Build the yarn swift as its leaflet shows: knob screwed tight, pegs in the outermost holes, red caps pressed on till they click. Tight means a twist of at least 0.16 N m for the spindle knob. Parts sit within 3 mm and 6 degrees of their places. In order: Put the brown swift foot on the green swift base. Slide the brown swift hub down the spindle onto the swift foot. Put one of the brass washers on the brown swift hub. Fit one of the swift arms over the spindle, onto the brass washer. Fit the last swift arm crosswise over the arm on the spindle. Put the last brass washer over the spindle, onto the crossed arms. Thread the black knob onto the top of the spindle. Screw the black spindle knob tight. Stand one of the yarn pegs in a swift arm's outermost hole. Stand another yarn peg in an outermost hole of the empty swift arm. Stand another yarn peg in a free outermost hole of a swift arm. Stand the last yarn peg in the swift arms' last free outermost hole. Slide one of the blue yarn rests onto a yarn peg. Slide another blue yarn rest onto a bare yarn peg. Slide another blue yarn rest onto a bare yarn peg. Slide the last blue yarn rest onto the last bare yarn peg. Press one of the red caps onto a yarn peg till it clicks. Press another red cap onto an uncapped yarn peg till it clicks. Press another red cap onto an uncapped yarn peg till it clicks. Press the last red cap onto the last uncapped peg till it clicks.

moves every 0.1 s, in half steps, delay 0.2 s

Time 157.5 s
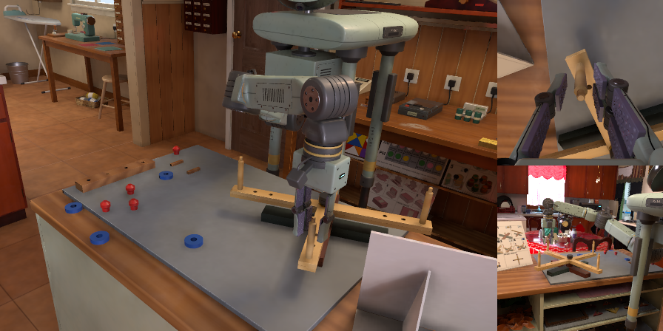C524 R531605411500600500425500566034e498564492

hold
R500498500
R500480500
R500458500
R500442500
R497438501500500500526
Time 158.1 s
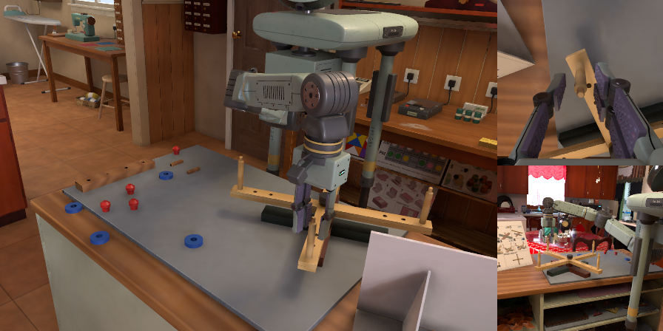C524 R531602411500600500425500566034e499563492

R482454508
R464474514
R438492520
R416504526
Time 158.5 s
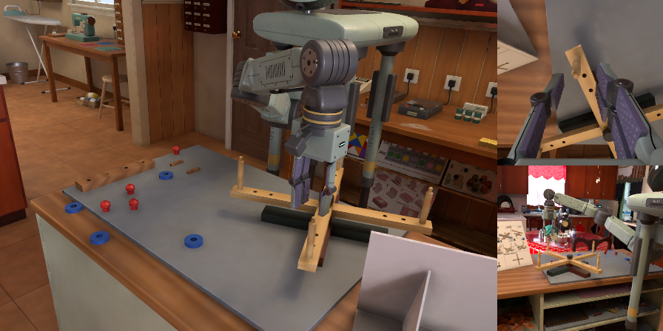C524 R529591412500600500425500566042e503558493

R405514531
R400522533500500500500
R395528535
R396530533
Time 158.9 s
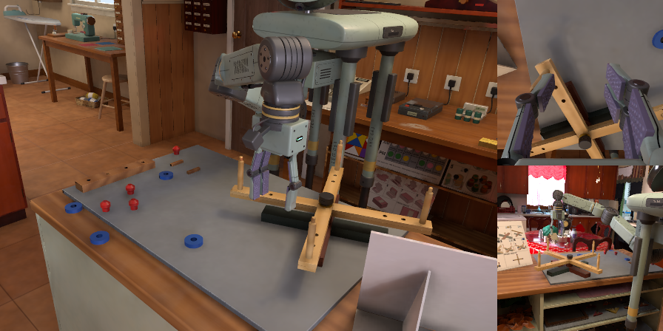C524 R511592418500600500425500566060e490558500

R398528534
R400530535
R398530534
R398530534
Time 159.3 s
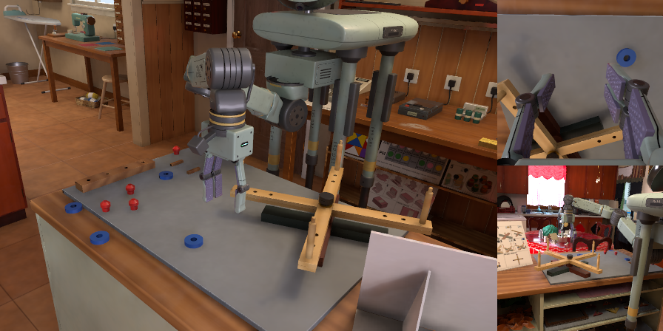C524 R488598426500600500425500566060e474560510

R398530534
R395530535
R398530534
R398530534
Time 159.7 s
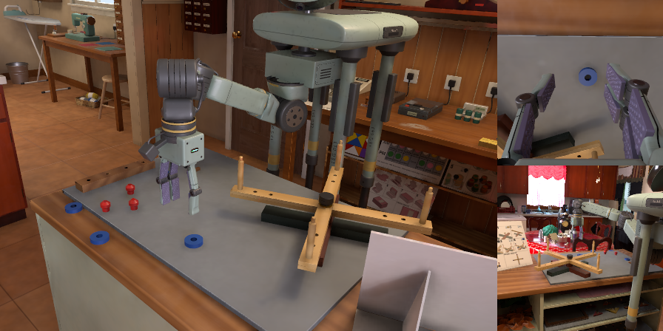C524 R465605433500600500425500566060e464563520

R398530534
R398530534
R398534534
R401536531
